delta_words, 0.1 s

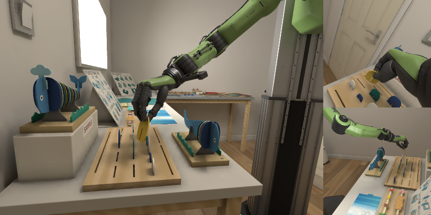R -37 109 444, -23 92 -33, -74 -38 -55, 0, tips 16 40 124, 21 55 124, 5 53 124, -10 40 66. Base. Camera 250, 1 18 98, 100 -3 0

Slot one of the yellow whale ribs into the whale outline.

R right 44 up 21 away 30 tipaway 1 ccw 16 tipleft 1t500509497i500496499m500496498r500500500 B500500500
